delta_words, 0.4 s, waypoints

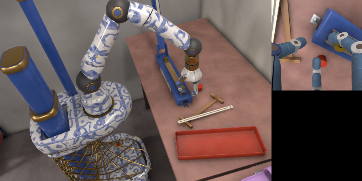R 149 799 754, -1 100 0, -22 0 97, 48, tips 0 -30 146, 34 13 148, -26 15 146. Camera 1662, -10 71 70, 99 15 0

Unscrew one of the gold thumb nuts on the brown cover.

R right 4 away 25 tipaway 0 close 5t500500500i492500498m499500500
